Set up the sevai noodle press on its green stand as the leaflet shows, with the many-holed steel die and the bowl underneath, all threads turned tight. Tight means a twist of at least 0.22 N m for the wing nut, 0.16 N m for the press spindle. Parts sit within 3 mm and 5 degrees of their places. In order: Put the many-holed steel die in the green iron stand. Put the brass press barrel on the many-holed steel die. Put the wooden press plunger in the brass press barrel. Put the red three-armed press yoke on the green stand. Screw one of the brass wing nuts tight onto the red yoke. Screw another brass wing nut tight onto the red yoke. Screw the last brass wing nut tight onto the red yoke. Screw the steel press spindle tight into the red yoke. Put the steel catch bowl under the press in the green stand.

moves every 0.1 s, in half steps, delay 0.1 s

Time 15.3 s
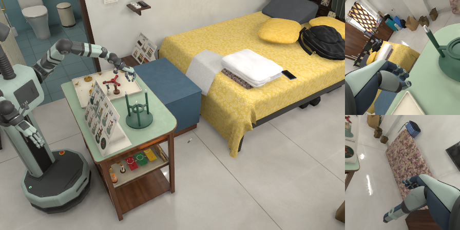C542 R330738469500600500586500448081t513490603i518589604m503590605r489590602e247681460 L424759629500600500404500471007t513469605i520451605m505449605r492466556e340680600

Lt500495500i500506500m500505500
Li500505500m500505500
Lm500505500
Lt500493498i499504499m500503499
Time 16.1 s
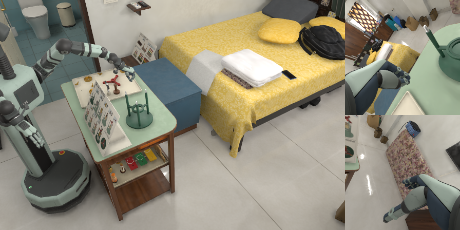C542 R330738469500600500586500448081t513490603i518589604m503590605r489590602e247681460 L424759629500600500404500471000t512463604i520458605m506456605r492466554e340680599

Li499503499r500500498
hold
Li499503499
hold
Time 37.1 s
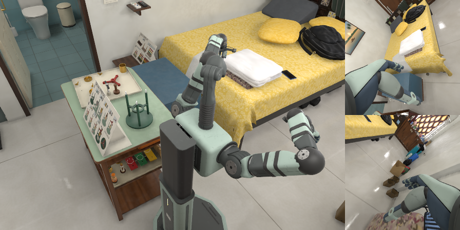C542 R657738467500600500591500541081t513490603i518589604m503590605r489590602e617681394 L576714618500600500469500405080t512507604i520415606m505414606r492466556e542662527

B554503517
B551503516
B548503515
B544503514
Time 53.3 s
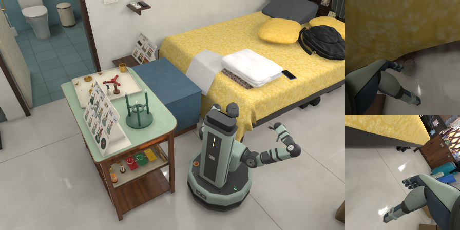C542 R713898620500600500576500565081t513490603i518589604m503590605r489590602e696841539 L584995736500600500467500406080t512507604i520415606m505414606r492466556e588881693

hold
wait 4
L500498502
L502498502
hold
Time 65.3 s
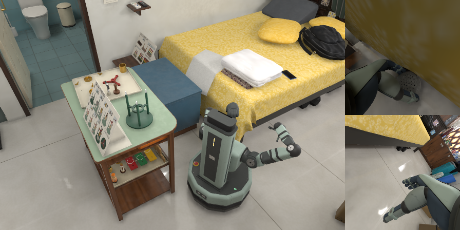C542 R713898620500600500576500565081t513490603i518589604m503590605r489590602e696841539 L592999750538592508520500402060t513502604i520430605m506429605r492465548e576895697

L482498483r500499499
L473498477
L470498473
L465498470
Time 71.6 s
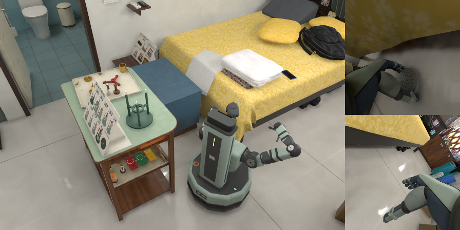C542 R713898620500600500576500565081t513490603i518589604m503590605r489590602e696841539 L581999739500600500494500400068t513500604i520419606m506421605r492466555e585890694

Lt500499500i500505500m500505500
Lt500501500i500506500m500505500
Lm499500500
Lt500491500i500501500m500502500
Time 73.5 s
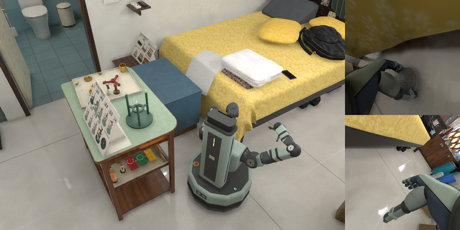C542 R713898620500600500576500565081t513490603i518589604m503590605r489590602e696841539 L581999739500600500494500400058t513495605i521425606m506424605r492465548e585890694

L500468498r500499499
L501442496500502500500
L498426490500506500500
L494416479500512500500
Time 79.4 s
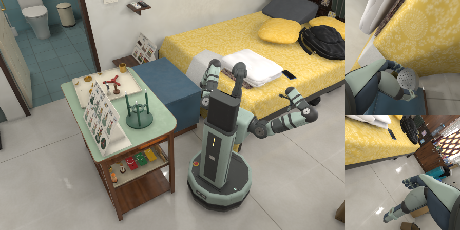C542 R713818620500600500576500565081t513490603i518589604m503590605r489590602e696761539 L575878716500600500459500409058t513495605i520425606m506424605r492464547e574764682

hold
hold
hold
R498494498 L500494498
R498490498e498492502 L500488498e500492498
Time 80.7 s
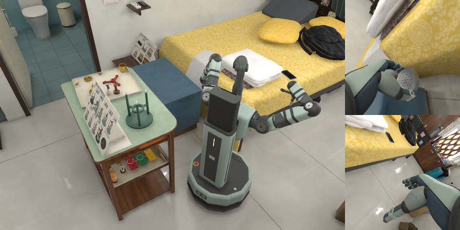C542 R713805620500600500576500565081t513490603i518589604m503590605r489590602e695749539 L575865716500600500459500409058t513495605i520425606m506424605r492464547e574751681

R500454498e500456502 L498454498e502456500
R500456498e500456502 L498454500e502458500
R498456498e500456502 L498454500e502458500
R498456498e500458502 L500456498e502458502
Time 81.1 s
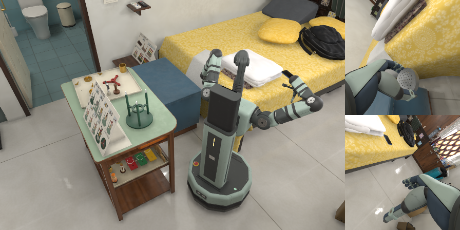C542 R713796620500600500576500565081t513490603i518589604m503590605r489590602e695739539 L574855716500600500459500409058t513495605i520425606m506424605r492464547e574741681

R500456498e500456502 L500456498e500458500
R500458498e500458502 L500456498e500460502
R500454498e500456502 L500454498e502456500
R498456498e500456502 L500454498e502458502
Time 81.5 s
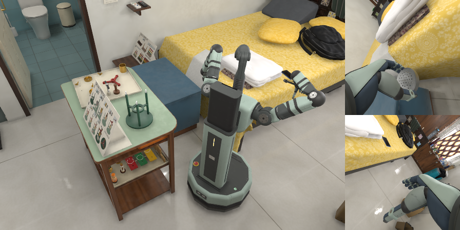C542 R713787620500600500576500565081t513490603i518589604m503590605r489590602e695730539 L575846716500600500459500409058t513495605i520425606m506424605r492464547e574732681

R500454498e500456502 L500452498e502456500
R500456498e500456502 L498454500e502458502
R500452498e500456502 L498454500e502456500
R498454498e500456502 L500456498e500458500
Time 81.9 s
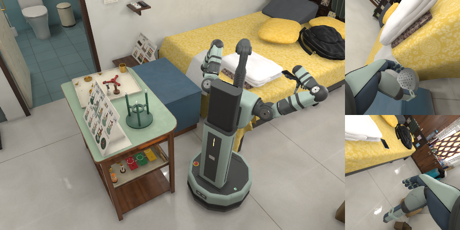C542 R713777620500600500576500565081t513490603i518589604m503590605r489590602e695721539 L575836716500600500459500409058t513495605i520425606m506424605r492464547e574723681

R498456498e500458502 L500456498e500458502
R498456498e500456502 L500454498i497513500m500513498e502458502
R500454498e500456502 L498452498e502456500
R500456498e500456502 L500456498e502458502
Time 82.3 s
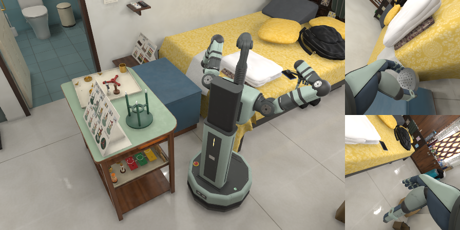C542 R713768620500600500576500565081t513490603i518589604m503590605r489590602e695712539 L575828716500600500459500409058t513495605i520425606m506424605r492464547e574714681

R500458498e500456502 L500456498e502460502
R500456498e500456502 L500456498e502458502
R498452498e500456502 L498452498e502456500
R498454498e500456502 L498454498e502458500
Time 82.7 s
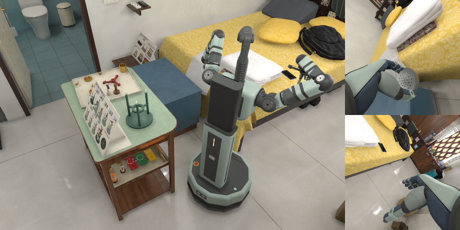C542 R713759620500600500576500565081t513490603i518589604m503590605r489590602e695703539 L575819716500600500459500409058t513495605i519425606m505424605r492464547e574705681

R500456498e500458502 L498454500e502458500
R500458498e500458502 L500456500e502458500
R500456498e500458502 L500456498e502458500
R498458498e500458502 L500458498e502460502
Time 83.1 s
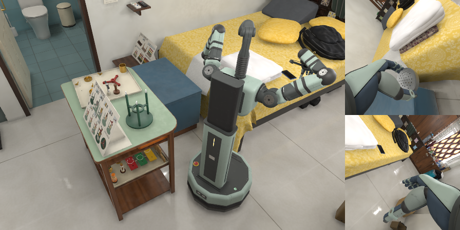C542 R713750620500600500576500565081t513490603i518589604m503590605r489590602e695694539 L574809716500600500459500409058t513495605i519425606m505424605r492464547e574696681

R498458498e500458502 L498456498e502460502
R498460498e503458504 L500460498e501462504
R500466498e505460503 L500466498e502466508
R500474498e505470503 L500474498e502476508
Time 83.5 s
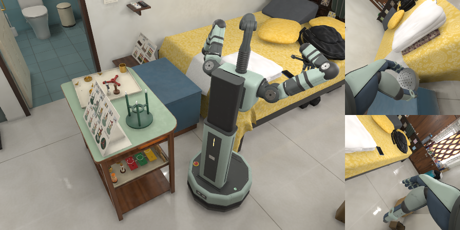C542 R713742620500600500576500565081t513490603i518589604m503590605r489590602e695685539 L575801716500600500459500409058t513495605i519425606m505424605r492464547e574687681

R500484498e502482502 L498482498e501484504
L500490498e502494500
Le502498500
L500496498
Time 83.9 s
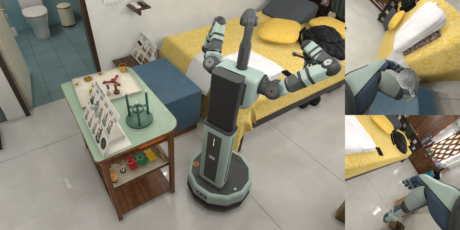C542 R713738620500600500576500565081t513490603i518589604m503590605r489590602e696681539 L575798716500600500459500409058t513495605i519425606m505424605r492464547e574684682

hold
Lt500475497i499513500
hold
hold
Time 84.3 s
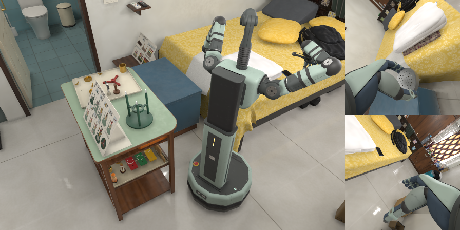C542 R713738620500600500576500565081t513490603i518589604m503590605r489590602e696681539 L575797716500600500459500409058t512495605i519425606m505424605r492464547e574684682

Ri501500500r500487501
Ri502500500m501500500r500463494
Rm502500500r502448471
Rr502459456
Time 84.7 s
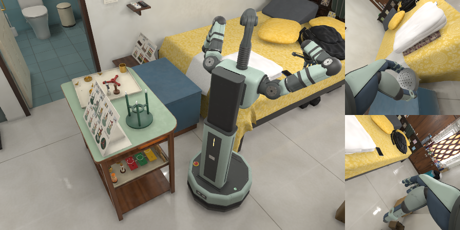C542 R713738620500600500576500565081t513490603i519589604m504590605r489563600e696681539 L575797716500600500459500409058t512495605i520425606m505424605r492464547e574684682

Rr502483464
Rr501496483
Rr500499494
R498496498t500501500i500497501m500499500r500500496
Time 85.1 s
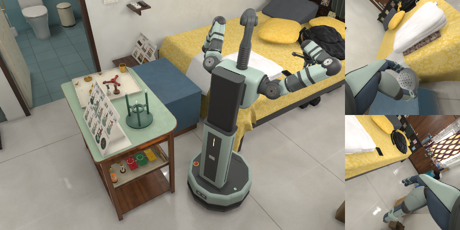C542 R713738620500600500576500565081t513489603i520589604m505590605r492534559e696681539 L575797716500600500459500409058t512495605i520425606m505424605r492464547e574683682

R493488506504496501500 L511486496491500494500
R489476517507490505500t500510503i500493502m500493501r500500498 L525472491480498490500
R484468524509488506500t500503501i500499500m500497500r500500499 L534462489472496485500
R485464526511486506500e506508501 L538460486471496486500
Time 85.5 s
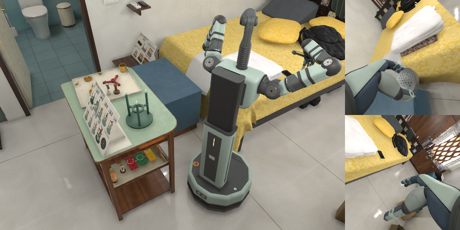C542 R712735623498600503573500568078t513494605i520584606m505586606r491534556e696681538 L578794715505599491460494409058t512495605i520425606m505424605r492464547e574681680

R483464526511486506500e513514503 L540458486468496484500
R483464526511486506500e513514505 L542456485466496482500
R483464528511486506500t500499500e512510508 L544456487466496482500
R483464528512486508500e512512510 L544458485466496482500
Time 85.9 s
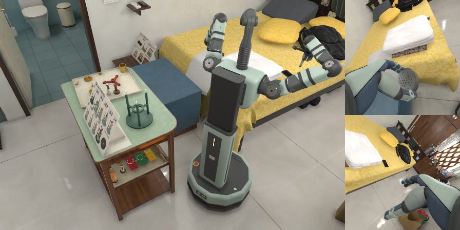C542 R708728629493599510566497575080t513494604i520586605m505586605r491534555e697682539 L587786712517593469461477411058t512495605i520425606m505424605r492464547e573675675

R483464528512486508500e510510510 L542458485466496482500
R483466528511486506500 L542458485465496480500
R483466528511486506500 L544458485465496480500
R483464526511486506500 L544458485466496482500
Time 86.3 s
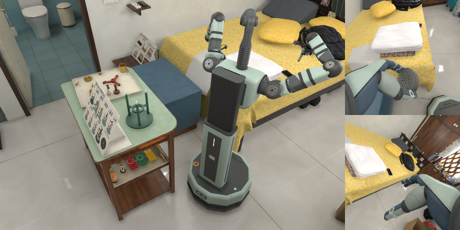C542 R705721636487598517558494581080t513493604i520586605m505586605r491534555e699684540 L597777708530580448460461417058t511495605i520425606m505424605r492464547e569673673

R483464526511486506500 L544458485468496482500
R483466528512486508500 L544458485468496482500
R483466528512486508500 L544460485466496482500t503475497m500514498
R485466528511486506500 L544460485466496482500
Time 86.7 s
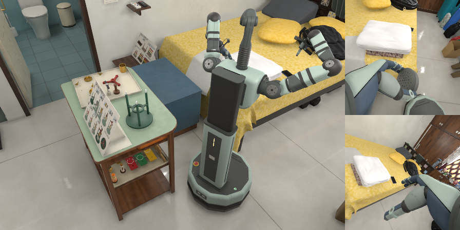C542 R702714642480595523550490586080t513493604i520586605m505586605r491534555e699684542 L607768705541561432456448427058t511495605i520425606m505424605r492464547e563674675

R483464528513486505500 L543460483466494482500
R483464528513488505500 L543458483466494482500
R485466526512486508500 L543460481466496482500
R485466526512486508500 L543460483467496480500
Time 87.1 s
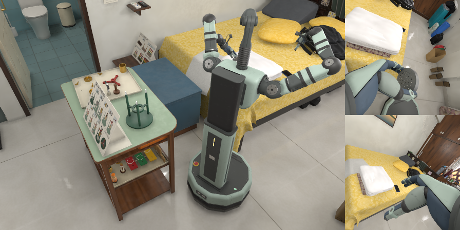C542 R698707649473592529543484589080t513493604i520586605m505586605r491534555e699683545 L617759702550537421451437440058t512495605i520425606m505424605r492464547e556678679

R483468528511486506500 L545460483468496482500
R481468528511488506500 L545460481466496482500
R479470529511488506500 L545460481466496482500
R478474531511488506500 L545460481466494482500
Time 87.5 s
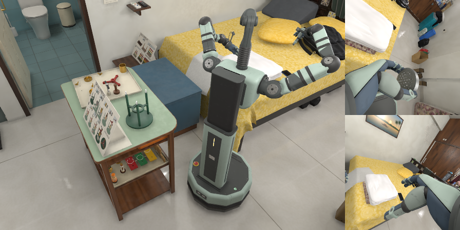C542 R695700655466588533535479592080t513493604i520586605m505586605r491534555e700683549 L627751698555510417444431454058t512495605i520425606m505424605r492464547e551685684

R474480534509488506500 L545460479466494482500
R472486534509488506500 L545462479466496482500
R470492533509490504500 L545460481465496480500
R470498533507492505500 L545460481466494482500
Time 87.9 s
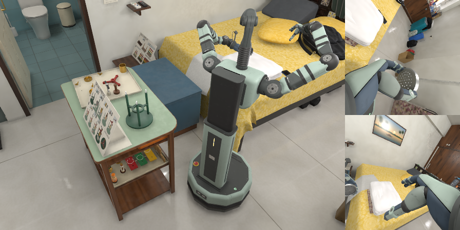C542 R689696663459584535527474593080t513493604i520586605m505586605r491534555e700683554 L637742694557483420436429470058t512495605i520425606m505424605r492464547e548692688

R468504531505494503500 L545460479466494482500
R465510530504496501500 L546460476468496482500
R467518527504498501500 L546460476468496482500
R468522525502498502500 L546460476466496482500
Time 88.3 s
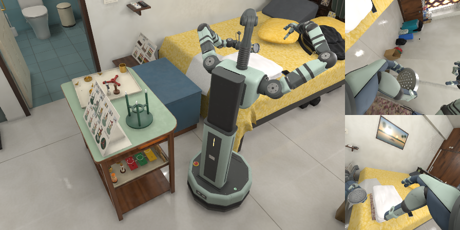C542 R682698670457582536524472593080t513493604i520586605m505586605r491534555e700683559 L646733691556457429428432484058t512495605i520425606m505424605r492464547e550700692

R468524525 L546460476464496483500
R466524523 L547460478466494482500
R466524523 L545460479468494482500
R468524523 L544462477468496484500
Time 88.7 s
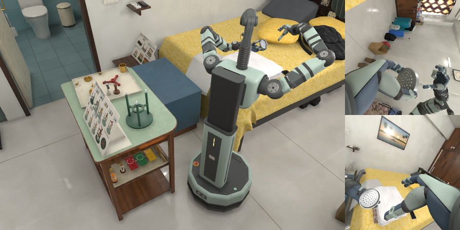C542 R676703675456582537524471593080t513493604i520586605m505586605r491534555e700683564 L656724688551434445420440497058t512495605i520425606m505424605r492464547e555706695

R470522522 L542462477468496484500
R473520520 L539464480471496486500
R482514510 L525476485480498490500
hold
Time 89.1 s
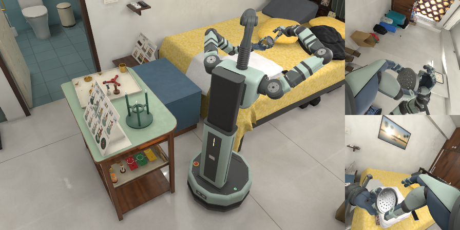C542 R670708680456582537524471593080t513493604i520586605m505586605r491534555e699683570 L665717684544419462414450507058t512495605i520425606m505424605r492464547e564711697

Lt501475497
hold
R498498498
hold
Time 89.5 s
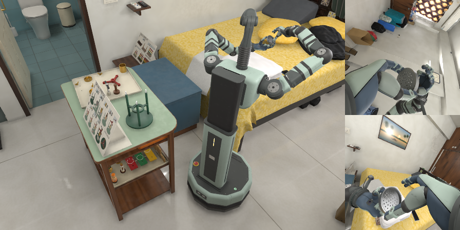C542 R670708680456582537524471593080t513493604i520586605m505586605r491534555e699683570 L665716684543418463413451508058t512495605i520425606m505424605r492464547e565712697

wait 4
L499498496
L499498494
R497498496
hold
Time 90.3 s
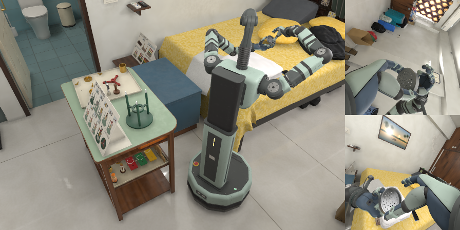C542 R670708681456582537524471593080t513493604i520586605m505586605r491534555e699683570 L665716684544418463413451508058t512495605i520425606m505424605r492464547e565712697

hold
R500498498
R500500498
R497502495
R494504491500502498500
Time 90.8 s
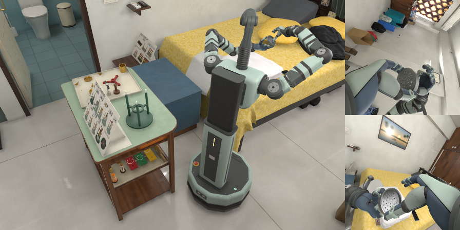C542 R670708681456582537524471593080t513493604i520586605m505586605r491534555e699683570 L665716684544418463413451508058t512495605i520425606m505424605r492464547e565712697

R494504491502502498500
R494506491
R494508493
R495508495
